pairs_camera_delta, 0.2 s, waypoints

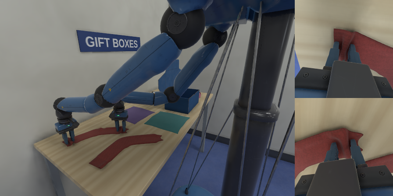R -169 200 882, 3 95 31, 99 0 -10, 32. L -448 242 785, -4 93 36, 63 -25 73, 24. Base. Camera 471, -4 -95 -31

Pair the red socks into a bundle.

R: position x=+0 y=+1 z=+0 rotation rx=+0.0 ry=+0.1 rz=-0.2 grip=-7 | L: position x=+0 y=+1 z=+0 rotation rx=-0.1 ry=+0.0 rz=+0.0 grip=-1 | base forward=+0 left=+0 turn_left=+0.0
